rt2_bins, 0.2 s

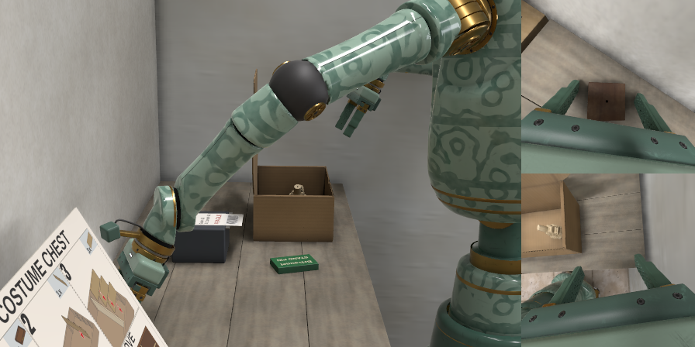R 511 -218 961, 35 33 -88, 69 -72 0, 85. L 420 686 798, 31 43 -85, 82 -57 2, 93. Base. Camera -455 1445 1345, 58 -77 -26, -80 -60 0

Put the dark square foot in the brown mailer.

0 128 128 128 128 128 128 58 128 128 128 128 128 128 40 128 128 128
